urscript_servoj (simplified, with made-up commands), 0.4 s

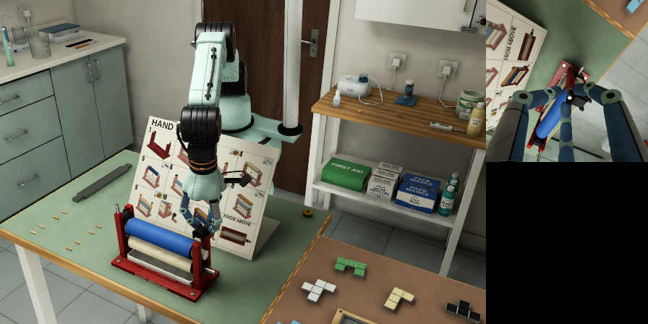R joints -26 46 57 -2 74 26, 562 282 179, -4 -1 -100, 100 1 -4, 24, tips 0 -18 145, 19 9 146, -19 8 146. Torso joints 301. Base. Camera 1256 749 816, -76 -41 -50, -48 88 1
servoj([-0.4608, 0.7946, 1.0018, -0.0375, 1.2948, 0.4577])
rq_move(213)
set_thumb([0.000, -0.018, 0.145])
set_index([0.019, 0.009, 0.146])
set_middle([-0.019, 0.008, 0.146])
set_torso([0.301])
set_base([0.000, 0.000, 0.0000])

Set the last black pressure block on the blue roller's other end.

servoj([-0.4578, 0.8195, 1.0380, -0.0382, 1.2318, 0.4572])
rq_move(239)
set_thumb([0.000, -0.017, 0.145])
set_index([0.014, 0.008, 0.144])
set_middle([-0.013, 0.008, 0.145])
